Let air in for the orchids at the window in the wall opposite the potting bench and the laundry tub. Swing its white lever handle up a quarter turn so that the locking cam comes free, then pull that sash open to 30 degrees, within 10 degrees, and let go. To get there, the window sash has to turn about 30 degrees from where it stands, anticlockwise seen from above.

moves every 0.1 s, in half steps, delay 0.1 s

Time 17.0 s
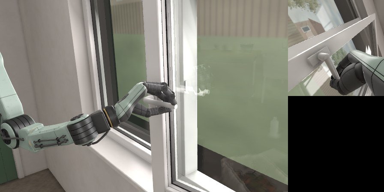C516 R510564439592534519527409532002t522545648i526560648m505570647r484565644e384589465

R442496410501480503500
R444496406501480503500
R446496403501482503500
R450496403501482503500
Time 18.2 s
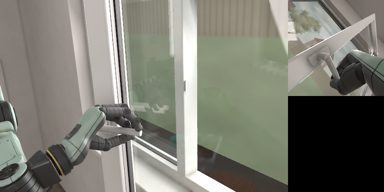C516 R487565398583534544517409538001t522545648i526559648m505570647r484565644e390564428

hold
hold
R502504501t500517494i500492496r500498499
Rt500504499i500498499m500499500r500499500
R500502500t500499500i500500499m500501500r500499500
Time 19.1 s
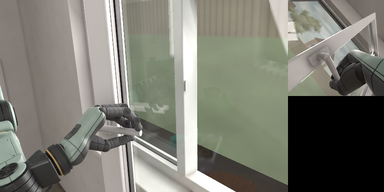C516 R486565398582535544518409539005t522543648i526562648m505572647r484568644e390564428

R482494490t499492500i500513501m500510501r501506500
R471490482t498489500i500520501m500514502r500512501
R460488474t498488501i501522501m500514502r500515501
R451492464t499488500i501515500m500513501r499515501
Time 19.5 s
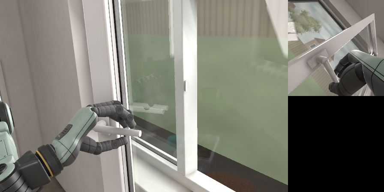C516 R480563394582535544518409538034t520531648i526582649m505587649r484580645e387564426

R446498457t500488500i501510500m500512500r500513500
R446504453t500488500i500509500m500511500r500511500
R450510453t500489500i500510500m500511500r500511500
R461510458t500489500i500510500m500511500r500511500
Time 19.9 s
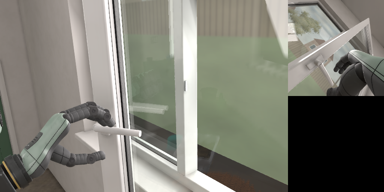C516 R468564384582535544518409538063t520516649i527596649m505602649r484597645e382559419

R474508472t500491500i500508500m500508500r500509500
R489506487m500504500
R497502496m500500501
Rm500498500
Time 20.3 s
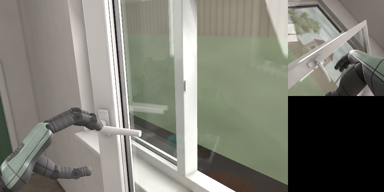C516 R465565380582535545518409538080t520508649i527604649m505609650r484605645e382554415

Rm500497500
Rm500497500
hold
Rm500498500
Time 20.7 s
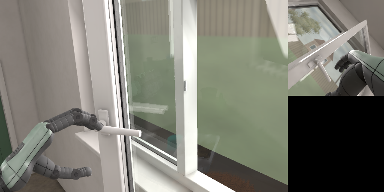C516 R465565379582535545518409538078t520507649i527604649m505606650r484605645e382554415

hold
hold
hold
hold
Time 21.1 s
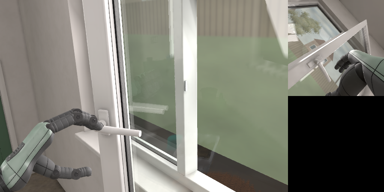C516 R465565380582535545518409538078t520507649i527604649m505605650r484605645e382554415

done
